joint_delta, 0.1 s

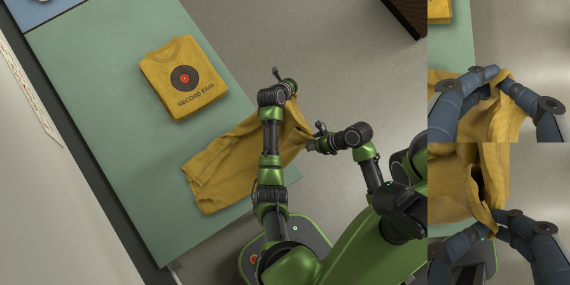R joints 16 -29 138 37 -94 75, 358 -234 1095, 40 -14 -90, -5 -99 13, 0, tips 0 -17 143, 12 -1 144, -12 0 145. L joints -38 31 67 38 -60 100, 598 -250 1098, 37 -21 -90, -23 -96 13, 0, tips 0 5 144, 12 -7 147, -12 -10 145. Torso joints 835. Base. Camera 155 356 2715, 24 -16 -96, -59 -81 -1

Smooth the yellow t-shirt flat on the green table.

R496472528449534455501t500517493i500487493m500486492 L502484512571548440500t500478488i500521489m500514494 B500500500
